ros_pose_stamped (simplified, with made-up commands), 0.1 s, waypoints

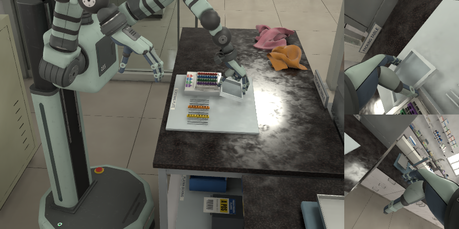R 425 -395 347, 0 0 -100, 100 0 0, 81, tips 13 -10 103, 18 89 104, 3 90 105, -11 90 102. L 561 135 49, -26 -5 -96, -94 -21 27, 81, tips 13 7 104, 20 -89 104, 5 -88 106, -8 -34 52. Base. Camera 781 -1226 797, -27 80 -54, 95 31 -1
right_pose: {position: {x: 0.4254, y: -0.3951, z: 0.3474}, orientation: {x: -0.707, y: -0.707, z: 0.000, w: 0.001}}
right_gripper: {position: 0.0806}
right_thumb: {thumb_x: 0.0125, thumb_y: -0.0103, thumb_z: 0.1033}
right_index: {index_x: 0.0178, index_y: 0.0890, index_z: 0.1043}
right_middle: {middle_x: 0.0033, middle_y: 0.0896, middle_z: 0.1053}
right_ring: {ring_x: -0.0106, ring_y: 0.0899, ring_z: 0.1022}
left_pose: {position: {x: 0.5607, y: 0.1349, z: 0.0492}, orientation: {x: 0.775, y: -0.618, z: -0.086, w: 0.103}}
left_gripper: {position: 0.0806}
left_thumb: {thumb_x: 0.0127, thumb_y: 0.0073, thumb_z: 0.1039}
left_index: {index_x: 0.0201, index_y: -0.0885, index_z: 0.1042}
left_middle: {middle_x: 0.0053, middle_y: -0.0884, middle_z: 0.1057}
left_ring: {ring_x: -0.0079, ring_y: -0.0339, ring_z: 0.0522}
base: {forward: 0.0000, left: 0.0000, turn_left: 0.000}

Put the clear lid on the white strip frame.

right_pose: {position: {x: 0.4254, y: -0.3943, z: 0.3477}, orientation: {x: -0.707, y: -0.707, z: 0.000, w: 0.001}}
left_pose: {position: {x: 0.5615, y: 0.1355, z: 0.0527}, orientation: {x: 0.775, y: -0.618, z: -0.086, w: 0.103}}
left_gripper: {position: 0.0686}
left_thumb: {thumb_x: 0.0127, thumb_y: 0.0007, thumb_z: 0.1050}
left_index: {index_x: 0.0202, index_y: -0.0852, index_z: 0.1054}
left_middle: {middle_x: 0.0052, middle_y: -0.0865, middle_z: 0.1052}
left_ring: {ring_x: -0.0079, ring_y: -0.0339, ring_z: 0.0521}
base: {forward: -0.0001, left: 0.0000, turn_left: 0.000}
